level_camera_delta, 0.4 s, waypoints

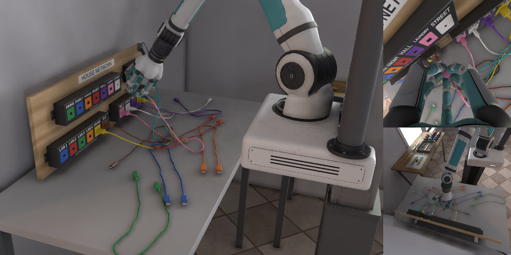R -187 517 1439, -51 84 18, 79 54 -28, 16, tips 0 -20 145, 12 -5 146, 9 10 144, -9 11 144, -13 -5 146. Base. Camera 707, 1 41 91, 100 -3 0

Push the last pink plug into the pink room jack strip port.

R464506516501501500504t500528480i463513464m477470467r523471468l540514462 B500500500
